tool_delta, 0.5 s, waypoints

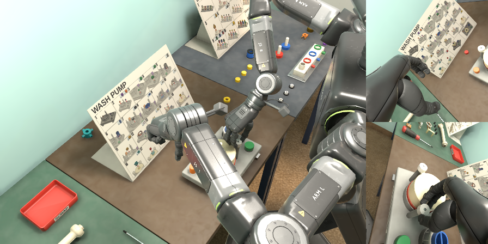R 189 980 846, 0 100 -1, -85 -1 -52, 17, tips 14 28 124, 23 61 126, 6 60 125, -10 43 56, -22 41 51. L -28 785 660, -1 100 0, 50 0 -86, 62, tips 15 -8 124, 24 -85 125, 7 -85 125, -10 -41 66, -22 -39 60. Base. Camera 1927, 0 72 69, 100 -1 0

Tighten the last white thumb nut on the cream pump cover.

R502500500501499623485t505513497i499493498m500497499r500500500l501500501 L499501500500500500501t500500500i500500500m500500500r500500500l500500500 B500500500
